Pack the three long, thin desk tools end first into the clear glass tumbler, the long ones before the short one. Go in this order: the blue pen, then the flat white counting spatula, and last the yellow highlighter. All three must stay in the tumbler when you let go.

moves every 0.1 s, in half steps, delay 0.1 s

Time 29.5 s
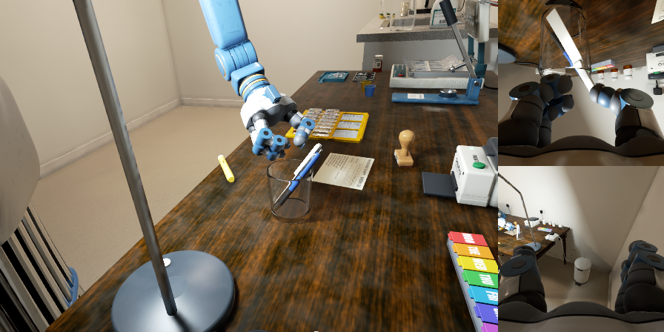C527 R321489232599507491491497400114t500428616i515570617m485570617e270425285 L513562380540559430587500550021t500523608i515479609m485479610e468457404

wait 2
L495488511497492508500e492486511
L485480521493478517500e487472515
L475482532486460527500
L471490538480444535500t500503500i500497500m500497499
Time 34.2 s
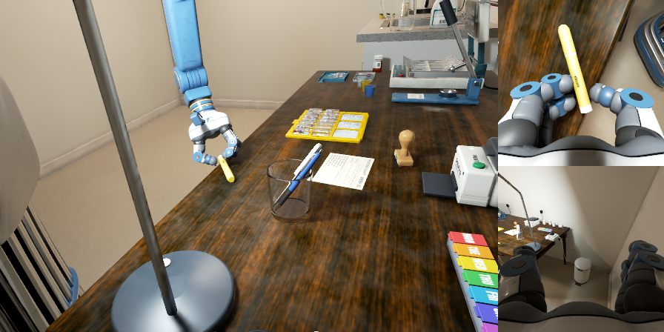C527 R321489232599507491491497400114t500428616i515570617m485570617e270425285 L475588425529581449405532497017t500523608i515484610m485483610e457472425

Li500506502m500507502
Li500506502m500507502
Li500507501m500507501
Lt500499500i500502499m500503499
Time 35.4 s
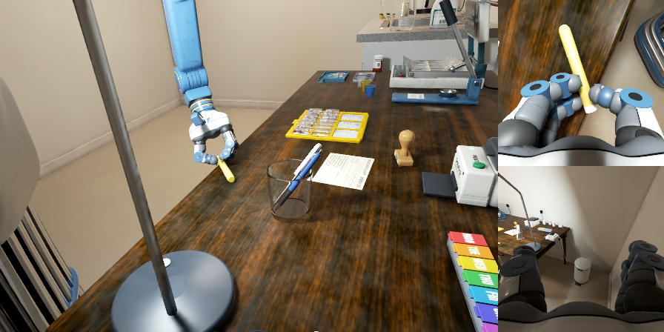C527 R320489232599507491491497400114t500428616i515570617m485570617e270425285 L475588425529581449405532497007t500521607i516491610m485491610e457472425

Lt500497498i499502500
L498508499t500496498m500503499
Li499503500
Lm500504498
Lt500495497m500505498
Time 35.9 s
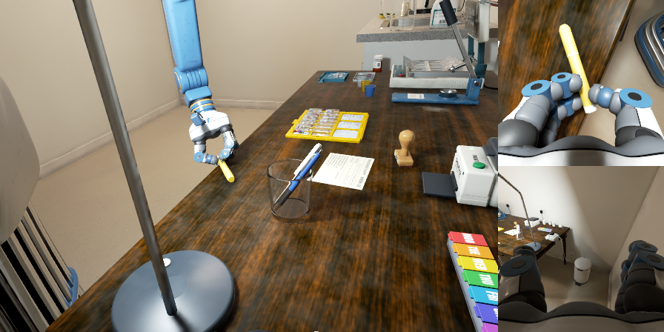C527 R320489232599507491491497400114t500428616i515570617m485570617e270425285 L475588425529581449405532497005t500520607i516493609m485491610e457472425

hold
Lm500506497
Lt500494497i498500501
Lt500494496i498501500m500507496
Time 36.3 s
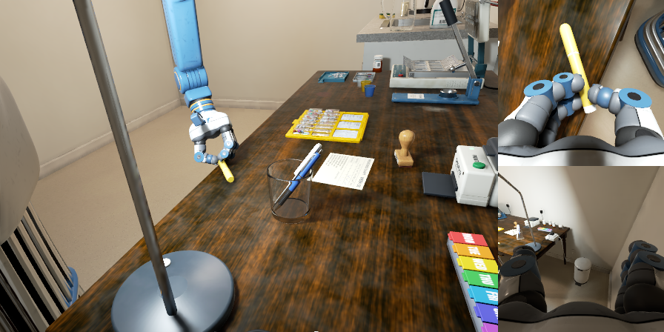C527 R320489232599507491491497400114t500428616i515570617m485570617e270425285 L475588425530581449406533497004t500519607i516495609m485491611e457472425

L500506497
L500500497t500493496i498502500m500508495
L498494499t500493496m500509495
L500482500t500493496m502510494
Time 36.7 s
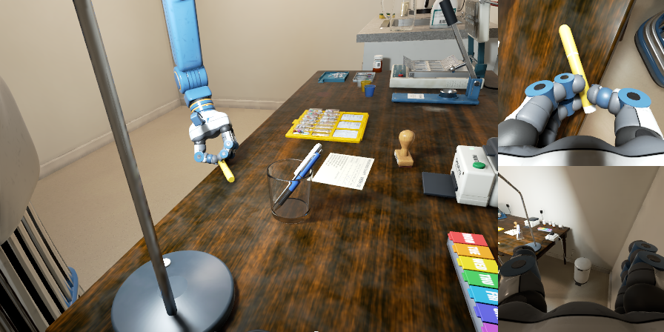C527 R321489232599507491491497400114t500428616i515570617m485570617e270425285 L475587425529581449405532497001t500517606i515496609m483492611e457471425

L500472500t500495497i501503497
L498464499t500497499i501501499m505507495
L500460500t500498500i501500500m505506496e496460499
L500464500
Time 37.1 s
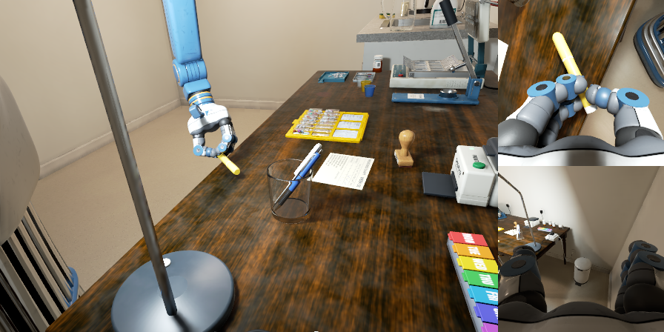C527 R321489232599507491491497400114t500428616i515570617m485570617e270425285 L475581425529581449405532497000t500517606i515498608m482492611e457464424

L499470502i500499501
L500482500t500496498m504507494
hold
hold
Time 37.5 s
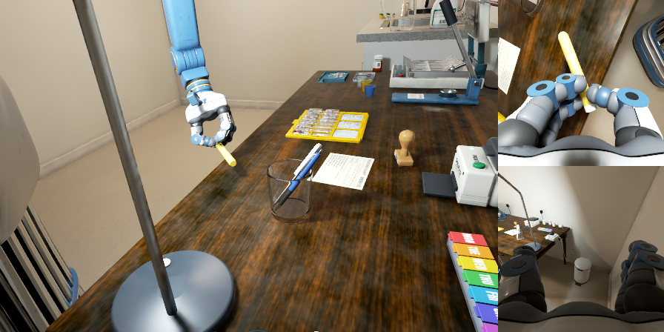C527 R321489232599507491491497400114t500428616i515570617m485570617e270425285 L475576425529581449405532497001t500518607i515497608m483492612e457460423

hold
L507478490505514489500
L516454477510530475500
L525440464515546464500
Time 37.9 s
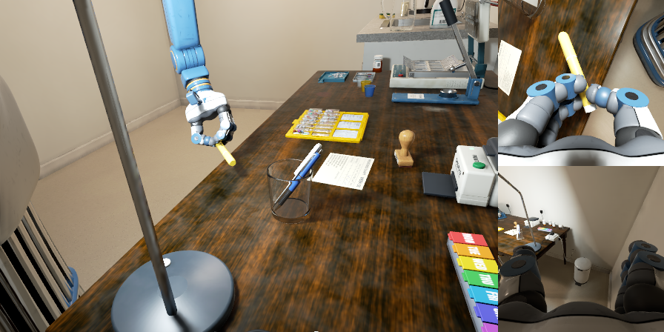C527 R321489232599507491491497400114t500428616i515570617m485570617e270425285 L477571423531580449409540509001t500518607i515497608m483492612e457455422

L532436454521556456500i500501500m505508494
L539436449523562450500t500495497i500502499m505509493
L540440447524564448500t500494497i500502498m505510492
L541444446527562448500t500493496i500503497m504511491e488448479
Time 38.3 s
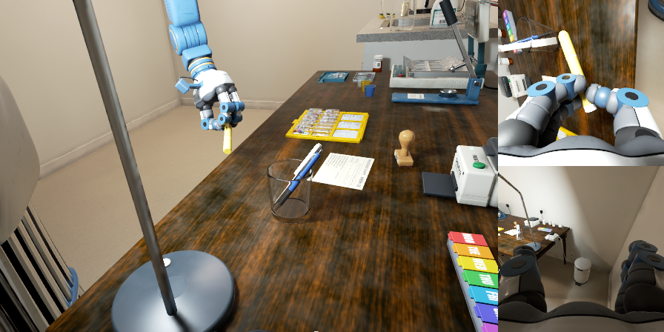C527 R321489232599507491491497400114t500428616i515570617m485570617e270425285 L485557412536577447442562553000t500517607i515498608m484492612e456442417

L539448444530562448500t500493495m504512490e488452479
L539452444530560448500t500492495i500503498e492460477
L543456442531560449500e495466477
L544462441531558449500m505513489
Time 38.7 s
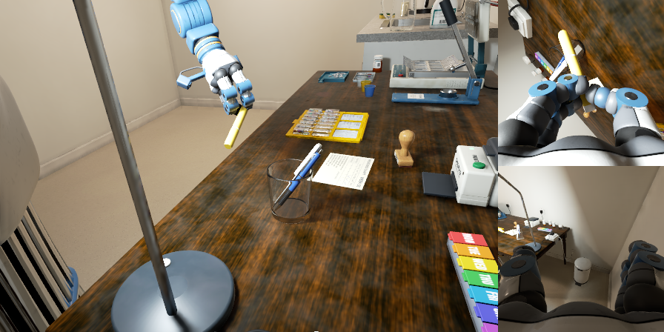C527 R321489232599507491491497400114t500428616i515570617m485570617e270425285 L494546399542574447499558582000t500517607i515501606m484492612e454433411

L543464440534558448500
L544468438535558447500
L545474436537556448500
L548482436537554450500
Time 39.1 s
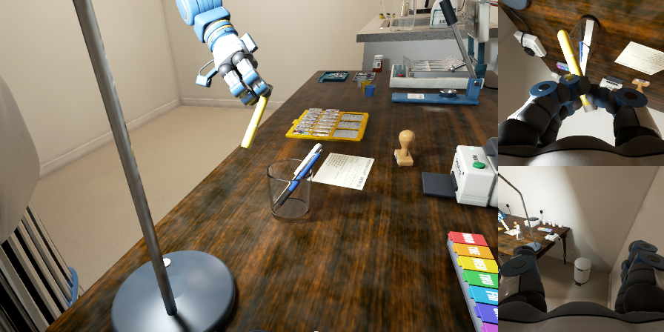C527 R321489232599507491491497400114t500428616i515570617m485570617e270425285 L503540387547571447548530583000t500517607i515501605m484492612e454428406

L549490434536550452500
L542500444528538464500
L530510457519524477500m505514488
L516508477508512489500t500493496m505513489
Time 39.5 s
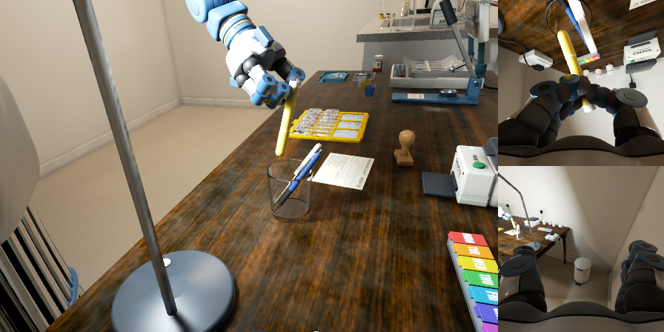C527 R321489232599507491491497400114t500428616i515570617m485570617e270425285 L513539373551568448577490563000t500517607i515501605m484492612e458430401

L505502493t500496498i500498502m505511491
Lt500497499i500497503m505509493
hold
hold
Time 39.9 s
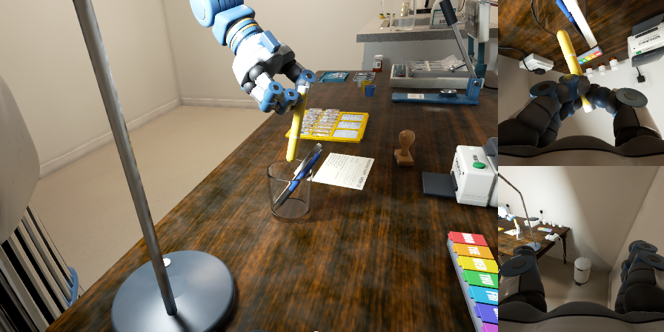C527 R321489232599507491491497400114t500428616i515570617m485570617e270425285 L514540372552568448578489562000t500517608i515499607m484491612e458430400

hold
L498518499
L498538496
L496550495
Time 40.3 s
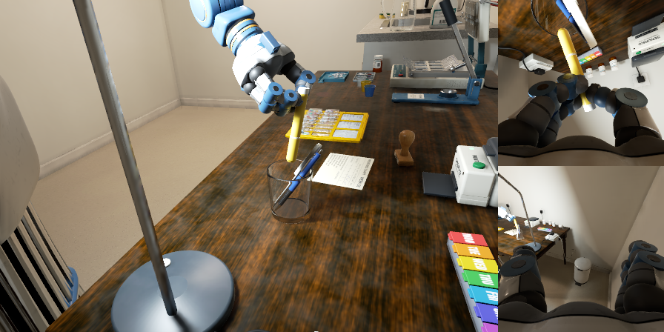C527 R320489232599507491491497400114t500428616i515570617m485570617e270425285 L514543372552568448577489562000t500517608i515499608m484491612e460434401

L496554495e519546511
L497554493e519548511
L496552495e518546505
L496548495e516540502
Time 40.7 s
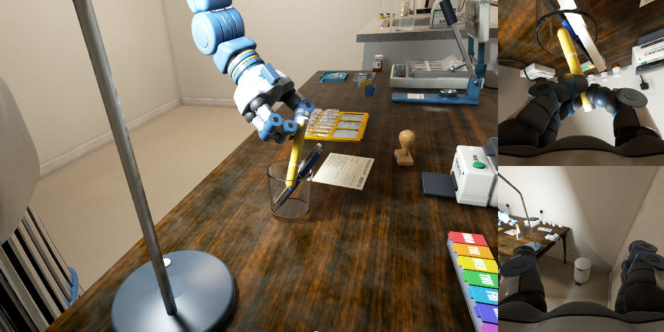C527 R321489232599507491491497400114t500428616i515570617m485570617e270425285 L513556370552568448577489562000t500517608i515499608m485491612e465444403

L496540495t500497498m502507495e512536504
L498522496t500499499m501503498
L500506500t500501500m500499500
Lt500502500i500499501
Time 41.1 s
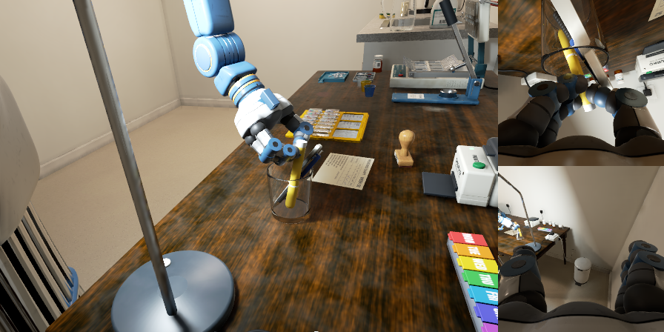C527 R321489232599507491491497400114t500428616i515570617m485570617e270425285 L513561370552568448577489562001t500518609i515499608m484491613e466449403

Lt500502500i500498501m501498499
Lt500503499i500497501m501496498
Lt500506499i500493502m500492498
Lt500510500i500482501m500487499
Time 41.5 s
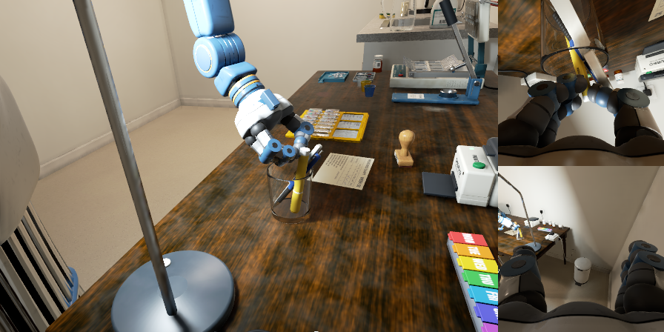C527 R321489232599507491491497400114t500428616i515570617m485570617e270425285 L513561370552568448577489562005t500520608i515497609m485489611e466449403

Lt500508500i500483501m500488500
Lt500504500m500491499
Lt500499500i500489500
hold
